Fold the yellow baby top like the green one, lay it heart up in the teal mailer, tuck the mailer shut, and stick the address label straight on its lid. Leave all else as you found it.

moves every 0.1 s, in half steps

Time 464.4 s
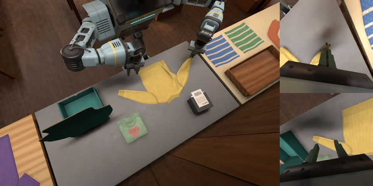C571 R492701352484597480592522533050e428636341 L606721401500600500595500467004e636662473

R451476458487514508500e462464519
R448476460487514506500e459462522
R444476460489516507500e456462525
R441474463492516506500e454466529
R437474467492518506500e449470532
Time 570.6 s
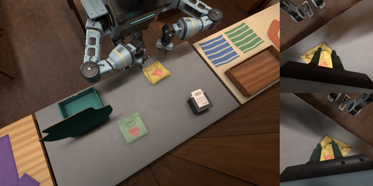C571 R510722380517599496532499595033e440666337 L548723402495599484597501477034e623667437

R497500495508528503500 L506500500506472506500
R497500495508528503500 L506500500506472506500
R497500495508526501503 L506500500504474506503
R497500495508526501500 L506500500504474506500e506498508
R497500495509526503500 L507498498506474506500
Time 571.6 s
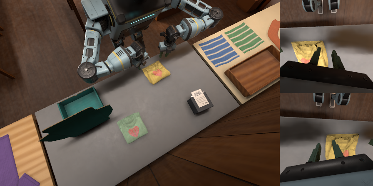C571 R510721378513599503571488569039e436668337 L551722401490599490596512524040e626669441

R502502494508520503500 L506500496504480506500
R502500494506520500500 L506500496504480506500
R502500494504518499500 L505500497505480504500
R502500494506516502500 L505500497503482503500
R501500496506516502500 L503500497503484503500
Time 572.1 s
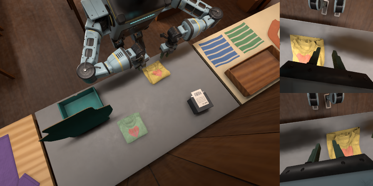C571 R510721376513599506582485555039e434669338 L553722400488599492590515542040e626670443

R501500496504514501500 L503500497503486503500
R501500496504512501500 L503500497503488503500
R501500498502508501500
hold
hold
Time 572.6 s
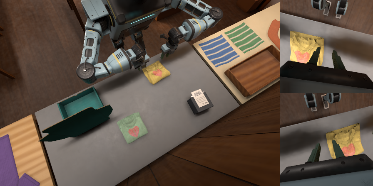C571 R510721376514599507586485548039e434669338 L553722400487599493586515548040e627671444

R508502496 L499500491499500502500
R515504492503500499503 L497502482
R520506492503500497500 L496506475497500501500
R522508490501500496503 L494508473497500503503
R522512490501500496500e511502499 L496510475
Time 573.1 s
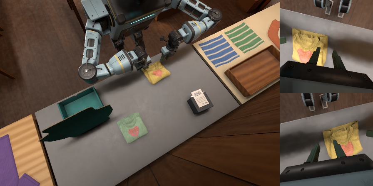C571 R515723374515598509586482548044e435671338 L552724394484598491586518548043e626672442

R521514492503500497503 L497514478499500504500
R517516493503500497500 L494516479497500503500e497504495
R514516496501500496500 L496516482497498503500
R509518497 L496518486
R506522500501500498500 L496522492499500502500
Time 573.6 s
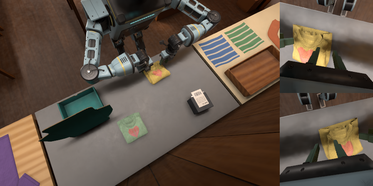C571 R519728372518598510585480548047e437673338 L551728390482598490585520548043e624674440

R504522499 L497522495
R503522499 L499522497
R502522501 L499520497
R499518502 L498518499
R500510500 L500512500
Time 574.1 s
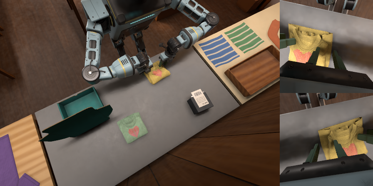C571 R519733372518598510585479548047e437676339 L551734389482598490585521548043e623677440

L500504500
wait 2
L500500500
R502502501 L500502500
R502504501 L498504499
R500506500 L498506499
R500506500 L500506500
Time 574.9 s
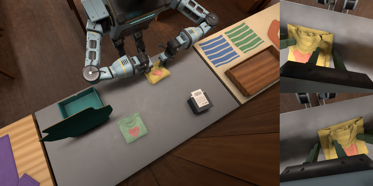C571 R519734372518598510585479548047e437677339 L551735389482598490585521548043e623678440

L500506500
R501504503
R501506503 L499504497
L499506497
R500504500 L498506499
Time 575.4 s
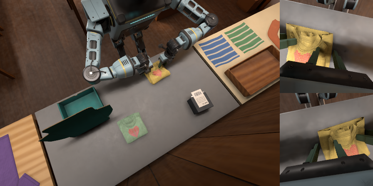C571 R520735373518598510585479548047e438678339 L550736389482598490585521548043e623679440

R502504501500500500494 L498504499500500500495
R504502501 L496504499
R506500502500500500494 L497502497500500500494
R506498502 L495502496
R506500502500500500492 L495502496500500500493
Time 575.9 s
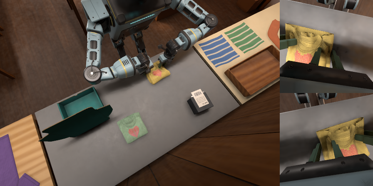C571 R521735373518598510585479548035e439678339 L549737388482598490585521548033e622679439

R505502504 L494504498
R505504504500500500495 L494504498500500500495
R505504504 L494504498
R505504504500500500493 L494504498500500500494
R505504504 L495502496
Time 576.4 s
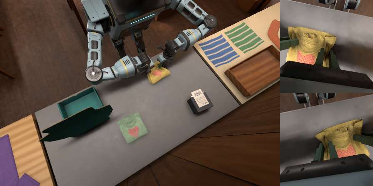C571 R522736374518598510585479548016e441679339 L548737388482598489585521548016e621680438

R506504502500500500494 L497504497500500500494
R506502502 L497504497
R504502501500500500495 L498504499500500500494
R504504501500500500495 L498504499500500500494
R502504501
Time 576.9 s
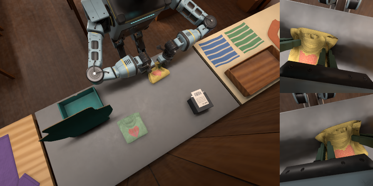C571 R523736375518598510585479548008e442679339 L547737387481598489585522548008e621680437

hold
L500504500503500499500
R500504500
hold
hold
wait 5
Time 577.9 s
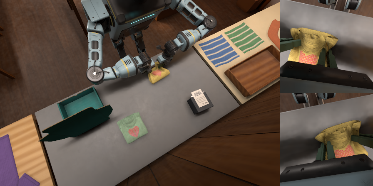C571 R523736375518598510585479548008e442679339 L547737387482598490585521548008e620680437

R501496498 L503496499
R499486496 L505486497
R500476494 L506478496
R503470492 L506472496
R503466492 L506466496
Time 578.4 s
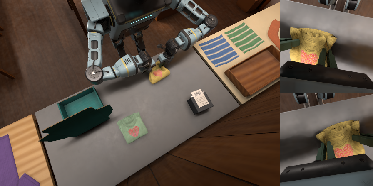C571 R523731373518598510585479548008e442677339 L548732386482598490585521548008e621678437

R501466492 L506464496
R503462492 L506462496
R503460492499500502500 L506460494
R503458492 L506456494
R503456491 L506458494
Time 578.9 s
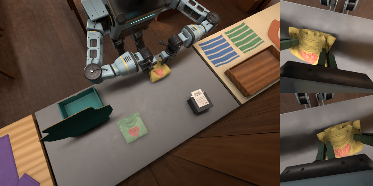C571 R524720372518598510585480548008e442671338 L549721385481598490585521548008e622673436

R503456491 L504456493
R505456491e503472497 L504456493501500498500
R505458491e503472497 L505458491
R505456491e503472497 L505458491
R505458491 L505458491
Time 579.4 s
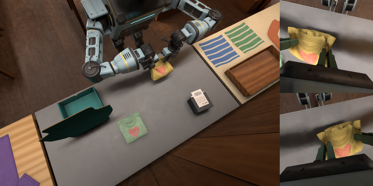C571 R525708369518598510585480548008e443664337 L551709383482598490585521548008e622666435

R504458493 L503458492e498470493
R504460493 L503460492
R504464493 L503464492
R504466493 L504466493
R504470495 L504470495
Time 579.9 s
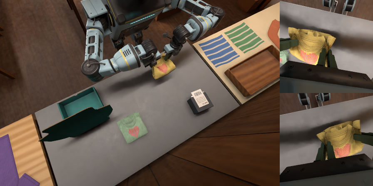C571 R526698368518598510585480548008e444659336 L551699381482598490585521548008e621660433

R504474495 L502472494
R504478495 L501478496
R501486496 L501488496
hold
hold
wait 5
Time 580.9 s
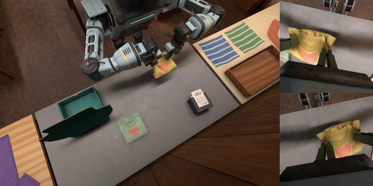C571 R527694367518598510585480548008e445657336 L552696380482598490585521548008e621658432

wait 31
R501492498 L500492500
R503484499 L501484498
R503478497 L503478497
R501478496 L504476495
R502478494 L502478494
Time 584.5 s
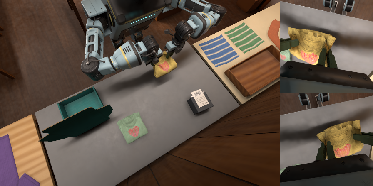C571 R527690366518598510585479548008e446655337 L552691379482598490585521548008e621656432

R501482496 L501482496
R501490498
L500496500
hold
hold
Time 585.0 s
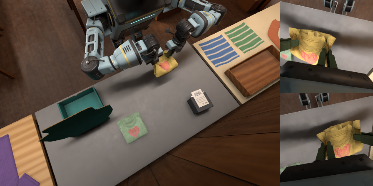C571 R527688366518598510585479548008e446654337 L552689379482598490585521548008e620655432

hold
hold
hold
hold
hold
B500499500
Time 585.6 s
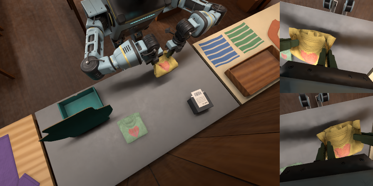C571 R527688366518598510585479548008e446654337 L552689379482598490585521548008e620655432

B500497500
R500500500 B500494500
B499492500
B499490500
B499487500
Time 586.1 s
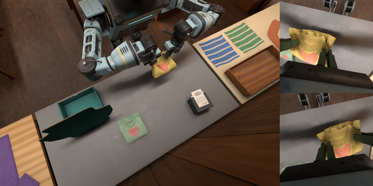C571 R524688364518598510585480548008e443654335 L549689377482598490585521548008e617655430

B499485500
B499482500
B499480500
B499478500
L500500500 B498476500
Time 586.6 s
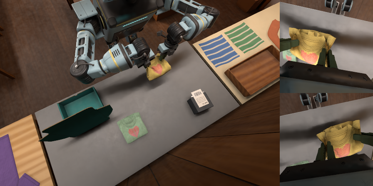C571 R514688360518598510585480548008e434654331 L539689373482598490585521548008e608655426

B498475500
B498473500
B498471500
B498469501
B498467501
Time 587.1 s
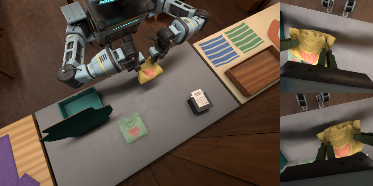C571 R500688353518598510585480548008e421654325 L525689367482598490585521548008e595655420

B498466500
B497465500
B497463500
B498462500
B498461500
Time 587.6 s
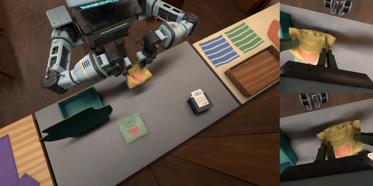C571 R482688345518598510585479548008e403654317 L507689358482598490585521548008e577655412

B497461500
B497460500
B497460500
B497459501
B497459500
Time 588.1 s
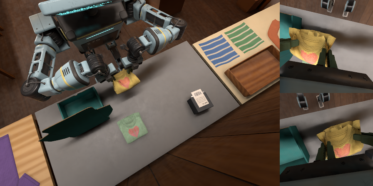C571 R463688336518598510585479548008e384654308 L488689349482598490585521548008e558655403

B498459500
B498460500
B497460501
B497460500
B497461500
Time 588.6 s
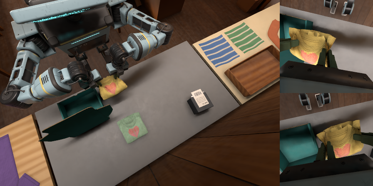C571 R443688327518598510585479548008e364654298 L468689340482598490585521548008e538655394

B497462500
B498462500
B498462500
B498464500
B497466500
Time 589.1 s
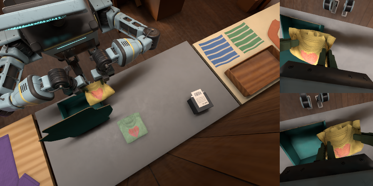C571 R425688318518598511585479548008e346654290 L450689331482598490585521548008e520655385

B498467500
B498468501
B498470501
B498472500
B498474500
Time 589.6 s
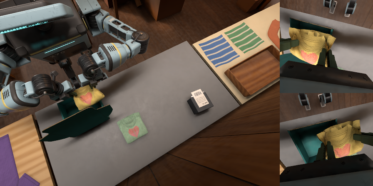C571 R410688311518598511585479548008e331654282 L435689325482598490585521548008e505655378

B498475500
B498477500
B499479500
B499482500
B499484500
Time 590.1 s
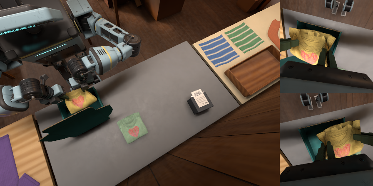C571 R400688307518598511585479548008e320654277 L425689320482598490585521548008e494655373

B499486500
B499488500
B499491500
B500494500
B500496500
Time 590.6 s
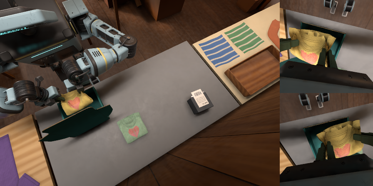C571 R395688305518598511585479548008e315654275 L420689318482598490585521548008e488655371

hold
hold
hold
hold
hold
hold
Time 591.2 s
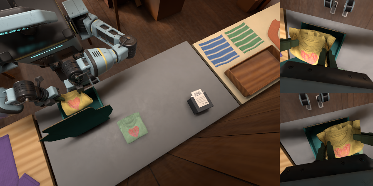C571 R395688304518598511585479548008e314654275 L420689318482598490585521548008e488655371

hold
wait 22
R502504494 L502504494
R504508489 L504508489
R505512485 L506510483
R504512482 L506512483
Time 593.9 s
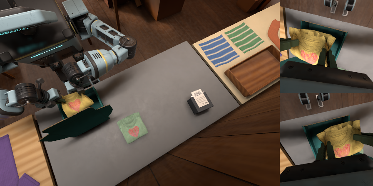C571 R396690302518598511585479548008e314655275 L421691315482598490585521548008e488655370

R504514482 L506514483
R506514481 L506514481
R507516479 L506516481
R506518481 L506518481
R506520481 L506518481
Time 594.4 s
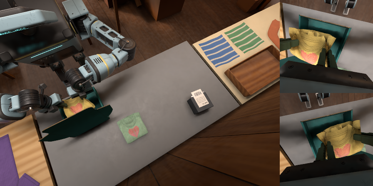C571 R398694297518598511585479548008e314657275 L423695310482598490585521548008e487658369

R506520481 L506520481
R506522483498500499500 L506522481498500499500
R506524483 L506524483
R505524485 L507524485
R505526485 L507524485
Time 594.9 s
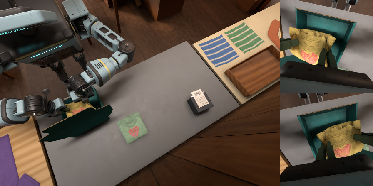C571 R399700292518598510585479548008e314661275 L424701306482598490585521548008e486661367

R506526487 L507526485
R506528487 L506530487
R506530489 L506532489
R506534489 L506532489
R505534491 L504532489
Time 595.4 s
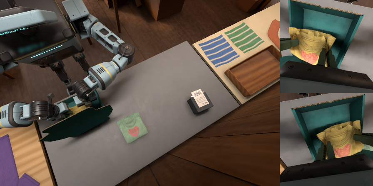C571 R401709289518598510585480548008e315665275 L426710302482598490585521548008e485666367

R503534492 L503532492e498510499
R502532494 L502532494e498510499
R501532496 L503532497e499512502
R500532500 L500532500
R499530504 L499530504
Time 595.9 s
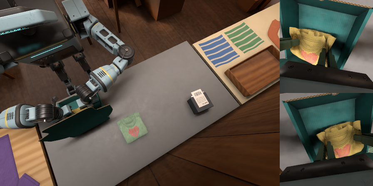C571 R401717288518598510585480548008e315669276 L426718301482598490585521548008e485669367

R497530508e494510500 L497532508
R495528509e494508500 L495530509
R494528511e491510501 L494528511
R494526513 L494524511
R492524512 L494526513
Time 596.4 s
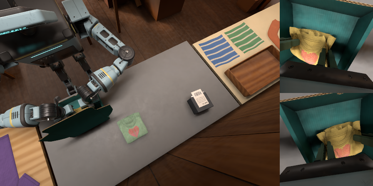C571 R400725291518598510585480548008e313672276 L425726304482598490585521548008e485673368

R492524512 L494524513
R494522511 L494522511
R494520511 L494520511
R494518511501500498500 L494518511
R494516511 L495516509
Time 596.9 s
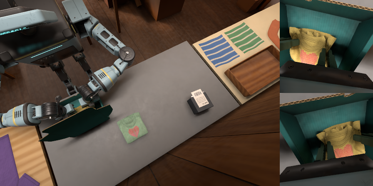C571 R398731294519598510585479548008e312676277 L423732307482598489585521548008e485677370

R495514509 L495516509
R496512507 L495512509
R496508505 L496508505
hold
hold
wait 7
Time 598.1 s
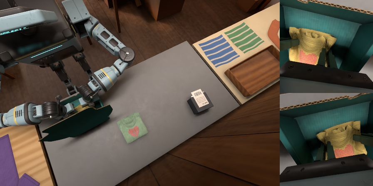C571 R398733295519598510585479548008e311677277 L422734308482598490585521548008e485678370

hold
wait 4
R500500500500500500505 L502500501500500500505
R500500500500500500511 L501500503500502500511
R498500499 L501500503
R498500499501500503506 L502500501500500500506
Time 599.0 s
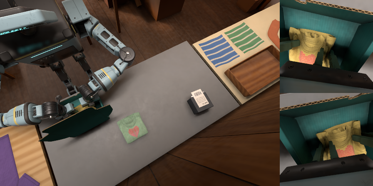C571 R397733295518598510585479548024e311677277 L423734308482598490586521547025e485678371

R498500499 L504498501
R499500497500502500506 L504498501502500501506
hold
R496500499500500500504 L502500501500500500503
hold
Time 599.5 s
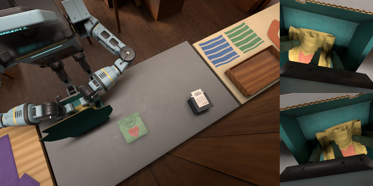C571 R397733294518598510586479548035e311677277 L424734309482598490585521548034e486678371

R498500499 L504498501
R497494497499500502500 L504494501501500498500
R495488496499500504500 L506488502501500496500
R493482496496500505500 L507484504504500495500
R493482496496500507500 L509482505504500495503
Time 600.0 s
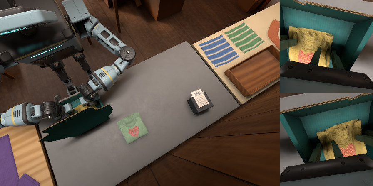C571 R395730294515599509586483548035e311676276 L425731309485598492586517548035e486676371

R493478496496500507500 L509478505502500494500
R493476496496500505500 L507476504503500492500e502476494
R492474497495500503500 L506474506500500494500
R491474497494500500500 L506472506497500495500
R492472499492500499500 L506472508496498494500
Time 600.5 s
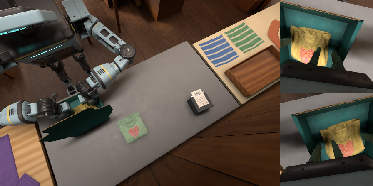C571 R393723293512599504587487548035e311672276 L427724311490599491587513548037e487671371

R491470501492502499500e493476496 L505470510496498494500
R489470503494502500500 L503470509496500494500
R487470502494500498500 L505472510496500494500
R487472500491500497500 L505472510492498493500
R488474498487502496500 L507474511490498492500
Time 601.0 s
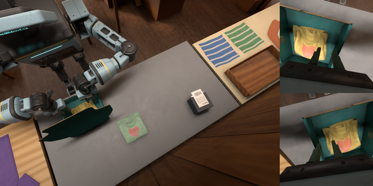C571 R390715293514599496587490549035e308666275 L428716314496599485587511548037e489667372

R488474498487502494500 L509476511488500492500
R485476499487502494500 L511476512488500492500
R484478499487502494500 L508478513488498492500e510480514
R484480499487500494500 L508480513490498492500
R485482499489500496500 L509482511490498492500
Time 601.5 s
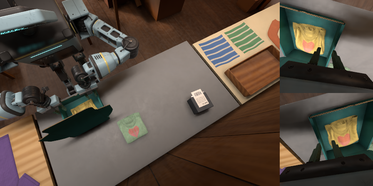C571 R386709293520597484587491549035e303663275 L431710317504597475587509548037e491663375

R486484497491502497500 L509484511491498495500
R486484497491502497500 L509486511493500496500
R488488498492500497500 L508488509493500496500
R494494500
L501498503
